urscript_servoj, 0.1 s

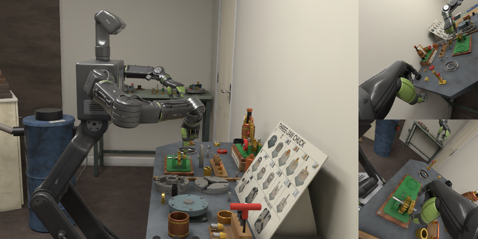R joints 67 66 -74 110 114 -65 -56, 382 -203 105, -5 6 -100, -1 100 6, 37, tips 14 11 124, 15 81 126, 7 44 69, -10 41 61, -22 40 55. L joints 96 106 -98 121 133 -42 -54, 365 333 206, 27 -31 -91, -61 68 -41, 35, tips 15 -13 125, 15 -81 126, 6 -43 74, -10 -40 66, -21 -39 60. Torso joints 449. Base. Camera 305 -1729 546, 3 98 -21, 100 -3 3
servoj([1.1681, 1.1537, -1.2886, 1.9120, 1.9875, -1.1281, -0.9712]) # right
rq_move(157) # right
set_thumb([0.014, 0.011, 0.124]) # right
set_index([0.015, 0.081, 0.126]) # right
set_middle([0.007, 0.044, 0.069]) # right
set_ring([-0.010, 0.041, 0.061]) # right
set_little([-0.022, 0.040, 0.055]) # right
servoj([1.6734, 1.8556, -1.7073, 2.1137, 2.3237, -0.7339, -0.9511]) # left
rq_move(163) # left
set_thumb([0.015, -0.013, 0.125]) # left
set_index([0.015, -0.081, 0.126]) # left
set_middle([0.006, -0.043, 0.074]) # left
set_ring([-0.010, -0.040, 0.066]) # left
set_little([-0.021, -0.039, 0.060]) # left
set_torso([0.449])
set_base([0.000, 0.000, 0.0000])

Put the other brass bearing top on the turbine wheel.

servoj([1.1760, 1.1547, -1.2823, 1.9166, 1.9924, -1.1382, -0.9620]) # right
rq_move(162) # right
set_thumb([0.015, 0.012, 0.124]) # right
set_index([0.015, 0.082, 0.126]) # right
set_middle([0.006, 0.044, 0.073]) # right
set_ring([-0.010, 0.041, 0.063]) # right
set_little([-0.022, 0.040, 0.057]) # right
rq_move(164) # left
